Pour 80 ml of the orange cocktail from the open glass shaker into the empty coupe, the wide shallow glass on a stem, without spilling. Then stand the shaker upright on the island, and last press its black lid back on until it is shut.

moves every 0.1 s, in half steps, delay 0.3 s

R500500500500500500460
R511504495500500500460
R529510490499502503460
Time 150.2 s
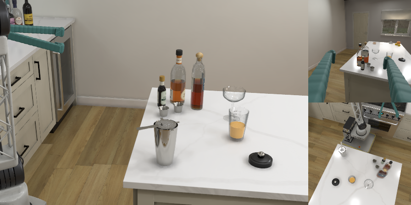C523 R394630731596520520519510402190e359577603

R551516481499504503500
R566524476499504503500
R574528470499504503460
R576528469498504505460
R577526471498504505460
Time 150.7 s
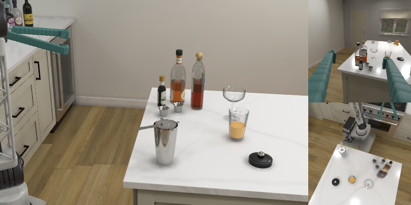C523 R402632728596521518516509402180e359577600

R575526472500504504466
R572526473499502503500
R567524473499502503500
R565522474499502503500
R564522477499504503500
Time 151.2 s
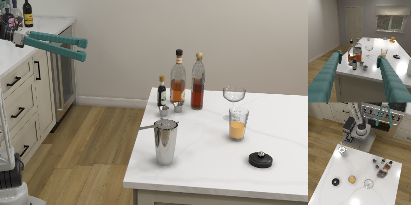C523 R422639721596525513511508401136e353580588

R564524475500504504500
R562524476498502505500
R564522475499502503500
R563522478499502503500
R563522478499504503500
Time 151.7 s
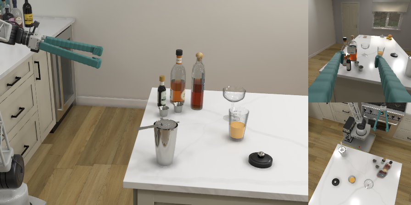C523 R438645715596528509507508401124e342581582

R562522476499504503500
R562522476499504503500
R564522475499504503500
R563522478
R547518483498502501500
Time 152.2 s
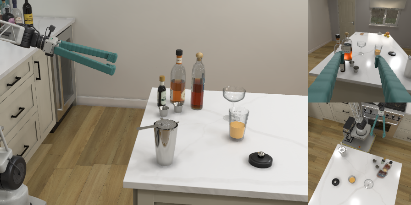C523 R456652708595531505503506400124e328581583

R524508490500502500500
hold
hold
hold
R496502500
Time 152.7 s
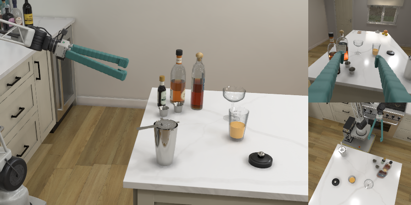C523 R468656704594533502500506400124e320580590

R479504499498504501500
R459508498496506500500
R446512500496508500500
R441514498496510500500
R438518502496514502500
R436526505495518503500
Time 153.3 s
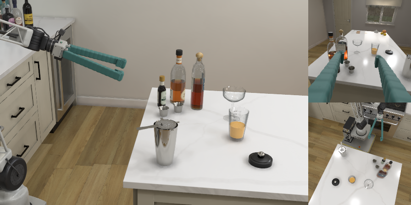C523 R463657704595533500498505400124e324580589

R432532511495522503500
R439534517495526503500
R458538523497528504500
R475542530497530504500
R495544530499530503500
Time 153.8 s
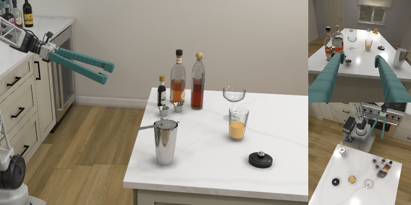C523 R447662705594532488486502401124e336576600

R529548522500528504500
R563546505502522504500
R588532488502512504500
R598518473502502504500
R604512466
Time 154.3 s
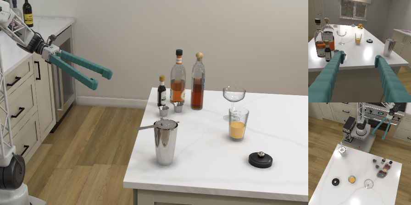C523 R443673711587534465463500407124e340573637

R604510466503494501500
R604510466503494501500
R603508465503494501500
R604510466501492502500
R603510465501492502500
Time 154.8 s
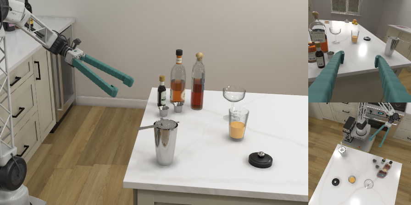C523 R468679705583538459456499410124e343573644

R603512465503492501500
R603512465502492499500
R604510462502492499500
R606512461501492502500
R606512461501490502500
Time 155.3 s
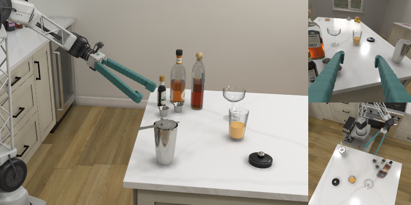C523 R496682696583542462459499409124e346573644

R606512461501490502500
R607512458501490502500
R607514458500492500500
R605514459502492499500
R605514459501490502500
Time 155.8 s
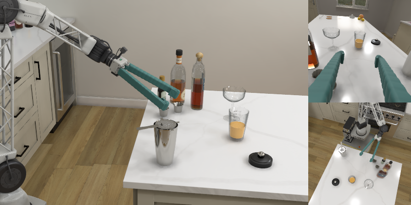C523 R524686686583545468464499407124e353574647

R604512457501490502500
R604514457501490502500
R597512461500492500500
R586510466500492500500
R567508473
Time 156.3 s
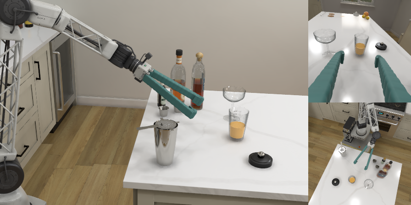C523 R552691675583549474470500405124e366576649

R550504480499496498500
R529500490499496498500
hold
hold
hold
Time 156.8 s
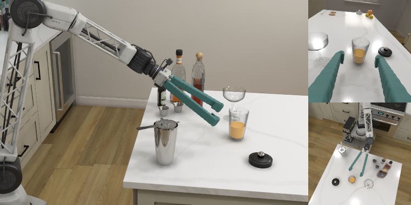C523 R573694667584551478475500403124e379578650

hold
R512510496500500500488
R524524495
R540542491
R547548488
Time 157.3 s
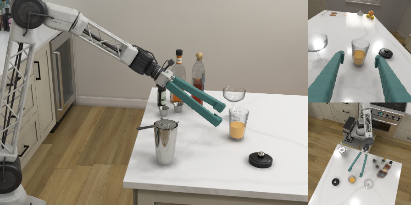C523 R574694666584550479476500403124e380578650

R554554487
R552548488499500498486
R546540488
R538532490
R525522492
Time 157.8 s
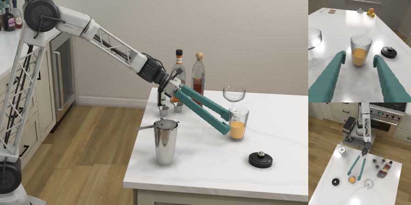C523 R585704664584551479476500403112e393582652

R516516496
R508506498
hold
hold
R497498499500500500460
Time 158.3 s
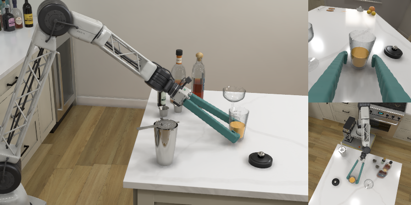C523 R594712662584550479476499403098e403586654

R500498500500500500460
R500500500500500500460
R500500500500500500460
R499500498500500500460
R500500500500500500460
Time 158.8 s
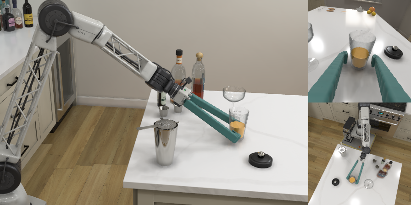C523 R594712662584550479476499403094e404586654

R500500500500500500460
R498500501500500500490
R498500501500500500490
R500500500500500500490
hold
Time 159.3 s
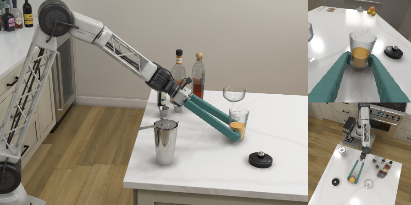C523 R594712662584550479476499403071e404586654

hold
hold
hold
R498486501
R499470503
